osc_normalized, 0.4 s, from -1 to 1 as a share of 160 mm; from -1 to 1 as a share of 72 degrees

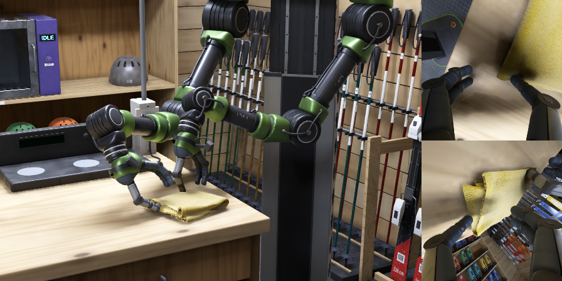R 644 -243 949, -33 68 -65, -83 11 54, 66, tips 0 -43 146, 12 41 146, -12 41 146. L 473 -215 922, -1 11 -99, 94 -34 -5, 66, tips 0 42 145, 12 -41 147, -12 -41 147. Camera 2268 364 1561, -93 -27 -26, -28 96 0

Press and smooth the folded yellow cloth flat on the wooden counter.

[-0.209, -0.279, 0.006, 0.000, 0.000, 0.000, -0.05, 0.000, 0.000, 0.000, 0.000, 0.000, 0.000, 0.000, 0.000, 0.000, 0.000, 0.000, 0.000, 0.000, 0.000, 0.000, -0.04, 0.000, 0.000, 0.000, 0.000, 0.000, 0.000, 0.000, 0.000, 0.000]
